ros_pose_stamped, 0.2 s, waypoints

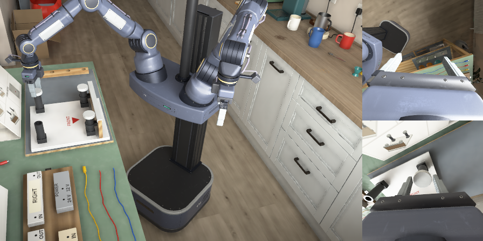R 547 -396 983, 0 0 -100, -79 -61 0, 55. L 356 416 1196, 0 0 -100, 87 50 0, 110. Base. Camera 1200 806 1879, -65 -42 -63, -60 79 9
right_pose: {position: {x: 0.5474, y: -0.3956, z: 0.9833}, orientation: {x: 0.897, y: -0.441, z: 0.000, w: 0.000}}
right_gripper: {position: 0.0548}
left_pose: {position: {x: 0.3555, y: 0.4163, z: 1.1960}, orientation: {x: 0.501, y: 0.866, z: -0.001, w: 0.002}}
left_gripper: {position: 0.1100}
base: {forward: 0.0000, left: 0.0000, turn_left: 0.000}

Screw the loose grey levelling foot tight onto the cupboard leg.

right_pose: {position: {x: 0.5475, y: -0.3960, z: 0.9836}, orientation: {x: 0.979, y: -0.204, z: 0.000, w: 0.000}}
left_pose: {position: {x: 0.3555, y: 0.4164, z: 1.1960}, orientation: {x: 0.501, y: 0.866, z: -0.001, w: 0.001}}
